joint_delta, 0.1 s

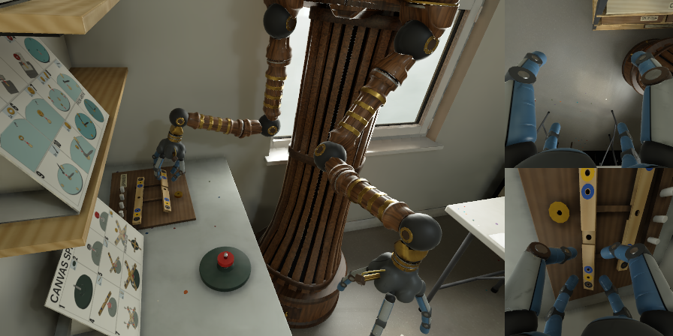R joints 18 -7 24 112 3 -89 46, 424 -573 77, 20 -18 -96, 4 -98 19, 68, tips 0 -44 178, 44 0 179, 0 44 179, -45 0 179. L joints -38 35 80 98 -35 -102 41, 604 406 138, 0 0 -100, 0 -100 0, 195, tips 0 110 179, 110 0 179, 0 -110 179, -110 0 179. Torso joints 555. Base. Camera 1212 302 869, -74 -40 -55, -51 85 7

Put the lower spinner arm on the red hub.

R499497499502501505496491t500504500i495500500m500495500r506500499 B500500500
